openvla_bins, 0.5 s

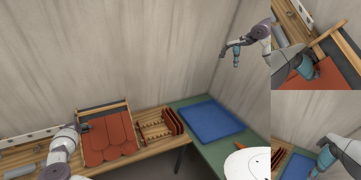R 626 -202 897, 5 79 61, -13 -60 79, 119, tips 21 -14 152, 30 130 154, 6 130 155. L -411 340 1184, 60 16 78, 75 -45 -48, 35, tips 22 -32 153, 30 -87 155, 6 -88 154. Base. Camera 1182, -5 -79 -61

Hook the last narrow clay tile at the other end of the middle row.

128 128 128 128 128 128 255 128 128 128 128 128 128 128 128 128 140 108 90 118 96 141 68 128 128 128 128 130 128 128 130 129 128 128 128
